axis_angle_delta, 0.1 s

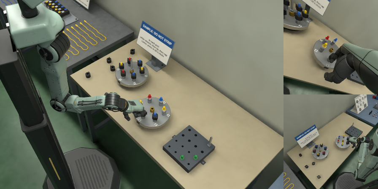R 391 -143 980, 1 0 -100, 99 13 1, 27, tips 19 23 148, 19 87 150, 8 52 89, -13 49 79. Base. Camera 42 -1093 2328, 25 61 -75, 92 -39 0

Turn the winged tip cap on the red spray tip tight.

position: 1.1 1.9 -0.1; rotation: 0.03 0.70 0.71 0.5; gripper: 2.7; thumb: 0.0 0.0 0.0; index: 0.0 -0.1 0.0; middle: 0.0 0.1 0.0; ring: 0.0 0.0 0.0
base: 0.0 0.0 0.0
